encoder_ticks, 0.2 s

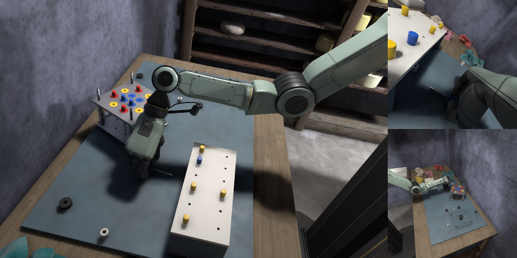R joints -7 35 61 35 -83 -71, 689 201 902, 0 0 -100, 22 98 0, 0, tips 22 41 128, 25 67 130, 8 53 83, -13 49 75. Torso joints 732. Base. Camera 547 664 1493, 5 -75 -66, -98 -17 12
1965,2446,2739,2443,1102,1245,0,22,41,128,25,67,130,8,53,83,-13,49,75,732,0,0,2048

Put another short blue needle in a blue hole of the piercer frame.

1965,2446,2769,2441,1079,1265,0,22,44,126,25,64,129,8,53,79,-13,49,72,732,0,0,2048
